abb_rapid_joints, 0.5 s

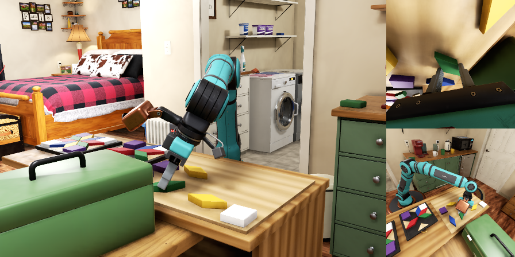R joints -40 29 67 -28 84 94, 802 488 920, 30 -36 -88, 77 64 0, 37. Camera 1342 1218 1250, -64 -74 -22, -75 66 -2
MoveAbsJ [-40.2,29.0,67.3,-28.4,84.4,93.6], vmax, fine, tool0;
g_MoveTo 36.8;

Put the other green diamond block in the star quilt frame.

MoveAbsJ [-39.4,25.0,70.0,-28.3,81.5,85.1], vmax, fine, tool0;
g_MoveTo 27.1;
